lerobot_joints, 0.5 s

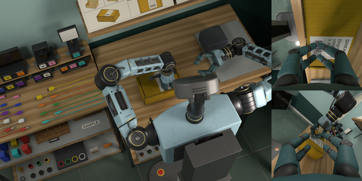R joints 40 84 -60 110 -14 67 126, 370 -183 991, -9 99 -15, 75 16 64, 34, tips 18 -25 131, 19 25 131, -19 25 131, -19 -25 131. L joints 112 12 -113 106 -73 68 84, 378 -15 912, 0 0 -100, 100 -4 0, 1, tips 19 11 129, 19 -7 129, -19 -8 129, -19 8 129. Torso joints 660. Base. Camera -432 305 2504, 46 -9 -88, -33 -94 -8
{"right_j1.pos": 40.2, "right_j2.pos": 83.6, "right_j3.pos": -59.8, "right_j4.pos": 110.4, "right_j5.pos": -14.1, "right_j6.pos": 66.7, "right_j7.pos": 125.5, "right_grip.pos": 31, "right_thumb_x.pos": 18.4, "right_thumb_y.pos": -25.5, "right_thumb_z.pos": 131.2, "right_index_x.pos": 18.6, "right_index_y.pos": 25.1, "right_index_z.pos": 131.1, "right_middle_x.pos": -18.6, "right_middle_y.pos": 25.1, "right_middle_z.pos": 131.0, "right_ring_x.pos": -18.6, "right_ring_y.pos": -25.1, "right_ring_z.pos": 131.2, "left_j1.pos": 112.1, "left_j2.pos": 12.1, "left_j3.pos": -113.0, "left_j4.pos": 105.9, "left_j5.pos": -73.1, "left_j6.pos": 67.9, "left_j7.pos": 83.8, "left_grip.pos": 1, "left_thumb_x.pos": 18.7, "left_thumb_y.pos": 10.7, "left_thumb_z.pos": 129.3, "left_index_x.pos": 18.6, "left_index_y.pos": -6.9, "left_index_z.pos": 128.7, "left_middle_x.pos": -18.6, "left_middle_y.pos": -7.9, "left_middle_z.pos": 128.8, "left_ring_x.pos": -18.6, "left_ring_y.pos": 8.4, "left_ring_z.pos": 128.6, "t1.pos": 659.6, "forward.pos": 0.0, "left.pos": 0.0, "turn_left.pos": 0.0}

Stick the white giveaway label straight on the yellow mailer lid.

{"right_j1.pos": 40.2, "right_j2.pos": 83.8, "right_j3.pos": -59.9, "right_j4.pos": 110.6, "right_j5.pos": -14.0, "right_j6.pos": 66.6, "right_j7.pos": 125.4, "right_grip.pos": 31, "right_thumb_x.pos": 18.4, "right_thumb_y.pos": -25.0, "right_thumb_z.pos": 131.1, "right_index_x.pos": 18.6, "right_index_y.pos": 25.3, "right_index_z.pos": 131.1, "right_middle_x.pos": -18.6, "right_middle_y.pos": 25.0, "right_middle_z.pos": 130.9, "right_ring_x.pos": -18.6, "right_ring_y.pos": -25.2, "right_ring_z.pos": 131.2, "left_j1.pos": 117.1, "left_j2.pos": 32.7, "left_j3.pos": -112.1, "left_j4.pos": 117.2, "left_j5.pos": -71.7, "left_j6.pos": 69.2, "left_j7.pos": 78.6, "left_grip.pos": 37, "left_thumb_x.pos": 18.7, "left_thumb_y.pos": 28.6, "left_thumb_z.pos": 131.1, "left_index_x.pos": 18.6, "left_index_y.pos": -28.5, "left_index_z.pos": 130.7, "left_middle_x.pos": -18.6, "left_middle_y.pos": -28.5, "left_middle_z.pos": 130.8, "left_ring_x.pos": -18.6, "left_ring_y.pos": 28.1, "left_ring_z.pos": 130.8, "t1.pos": 660.1, "forward.pos": 0.1, "left.pos": -0.1, "turn_left.pos": 0.0}
